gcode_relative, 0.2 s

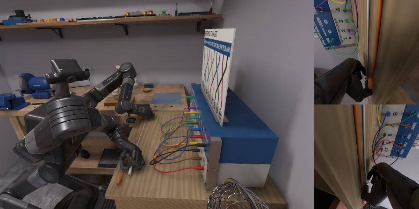R 446 -217 3, 4 -81 -59, 100 5 1, 6, tips 17 32 106, 18 63 108, 7 44 74, -10 41 66, -22 39 60. L 444 275 3, 4 81 -59, -100 4 -1, 7, tips 17 -32 106, 18 -63 108, 7 -44 74, -10 -40 66, -22 -39 60. Base. Camera 612 -694 513, -9 91 -41, 100 8 -4

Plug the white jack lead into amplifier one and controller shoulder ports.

T1 G91 G1 X0.0 Y0.0 Z0.0 A0.0 B0.0 C0.0 S2.5
T1 M100 (thumb) 0.4 1.3 0.1
T1 M100 (index) 0.2 -1.5 0.1
T2 G91 G1 X0.0 Y0.0 Z0.0 A0.0 B0.0 C0.0 S3.1
T2 M100 (index) 0.0 1.5 -0.9
